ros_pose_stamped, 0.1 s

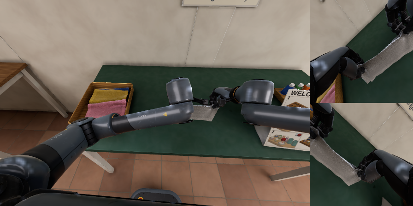R 512 -252 173, 1 0 -100, 99 13 1, 1, tips 18 43 121, 25 61 125, 6 60 125, -13 54 121. L 502 -73 172, -1 1 -100, -100 8 1, 0, tips 18 -45 120, 25 -61 124, 6 -60 124, -13 -55 121. Base. Head 4 50. Camera 127 5 629, 64 5 -77, 7 -100 0
right_pose: {position: {x: 0.5123, y: -0.2516, z: 0.1730}, orientation: {x: 0.660, y: 0.751, z: 0.003, w: 0.001}}
right_gripper: {position: 0.0013}
right_thumb: {thumb_x: 0.0176, thumb_y: 0.0429, thumb_z: 0.1211}
right_index: {index_x: 0.0248, index_y: 0.0613, index_z: 0.1247}
right_middle: {middle_x: 0.0056, middle_y: 0.0602, middle_z: 0.1249}
right_ring: {ring_x: -0.0132, ring_y: 0.0540, ring_z: 0.1213}
left_pose: {position: {x: 0.5017, y: -0.0729, z: 0.1721}, orientation: {x: 0.680, y: -0.733, z: -0.005, w: 0.001}}
left_gripper: {position: 0.0000}
left_thumb: {thumb_x: 0.0180, thumb_y: -0.0453, thumb_z: 0.1197}
left_index: {index_x: 0.0248, index_y: -0.0614, index_z: 0.1240}
left_middle: {middle_x: 0.0056, middle_y: -0.0601, middle_z: 0.1239}
left_ring: {ring_x: -0.0133, ring_y: -0.0555, ring_z: 0.1209}
base: {forward: 0.0000, left: 0.0000, turn_left: 0.000}
head: {pan: 0.072, tilt: 0.873}

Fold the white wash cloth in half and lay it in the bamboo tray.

right_pose: {position: {x: 0.5124, y: -0.2267, z: 0.1787}, orientation: {x: 0.660, y: 0.752, z: 0.003, w: 0.001}}
right_gripper: {position: 0.0000}
right_thumb: {thumb_x: 0.0208, thumb_y: 0.0672, thumb_z: 0.1089}
right_index: {index_x: 0.0228, index_y: 0.0416, index_z: 0.1167}
right_middle: {middle_x: 0.0056, middle_y: 0.0495, middle_z: 0.1202}
right_ring: {ring_x: -0.0133, ring_y: 0.0544, ring_z: 0.1213}
left_pose: {position: {x: 0.5025, y: -0.0475, z: 0.1780}, orientation: {x: 0.680, y: -0.733, z: -0.006, w: 0.001}}
left_thumb: {thumb_x: 0.0211, thumb_y: -0.0653, thumb_z: 0.1096}
left_index: {index_x: 0.0238, index_y: -0.0434, index_z: 0.1170}
left_middle: {middle_x: 0.0056, middle_y: -0.0514, middle_z: 0.1200}
left_ring: {ring_x: -0.0134, ring_y: -0.0554, ring_z: 0.1209}
head: {pan: 0.073, tilt: 0.873}
